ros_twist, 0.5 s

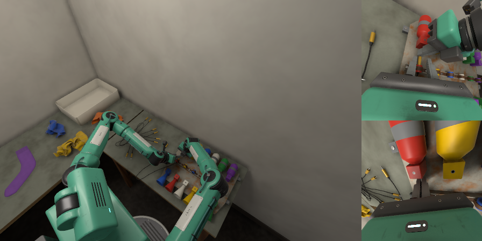R 635 135 28, -10 30 -95, 13 -94 -31, 2. L 589 142 67, 73 -11 -67, 14 -94 31, 26. Base. Camera 154 -285 1145, 48 44 -76, 69 -73 1

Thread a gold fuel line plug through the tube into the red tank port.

right_twist: {linear: {x: 0.014, y: 0.004, z: 0.010}, angular: {x: 0.02, y: -0.07, z: -0.03}}
right_gripper: {position: 0.000}
left_twist: {linear: {x: 0.018, y: -0.008, z: -0.030}, angular: {x: 0.00, y: 0.00, z: 0.00}}
left_gripper: {position: 0.026}
cmd_vel: {linear: {x: 0.000, y: 0.000}, angular: {z: 0.000}}
